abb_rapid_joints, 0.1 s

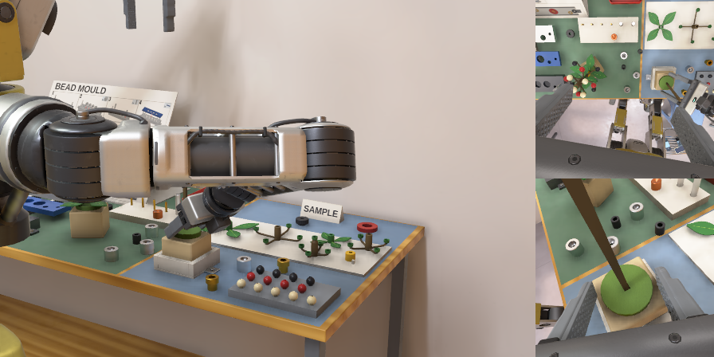R joints 89 41 -111 110 -67 22 -38, 409 10 75, 7 78 -62, 100 -8 0, 66. L joints 145 15 -135 51 144 -107 23, 483 192 442, 0 0 -100, 0 -100 0, 110. Torso joints 351. Base. Camera -400 -930 527, 71 65 -28, 67 -74 0
T_ROB_R: MoveAbsJ [89.0,40.5,-111.3,109.8,-67.1,21.5,-38.5], vmax, fine, tool0;
T_ROB_R: g_MoveTo 66.1;
T_ROB_L: MoveAbsJ [144.9,14.9,-134.8,50.8,144.2,-107.5,22.7], vmax, fine, tool0;
T_ROB_L: g_MoveTo 110.0;
Set_torso [350.9];
Set_base [0.0,0.0,0.0];

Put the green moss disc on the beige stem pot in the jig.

T_ROB_R: MoveAbsJ [88.9,40.4,-111.3,109.7,-67.2,21.5,-38.5], vmax, fine, tool0;
T_ROB_R: g_MoveTo 74.4;
Set_base [0.1,0.1,0.0];
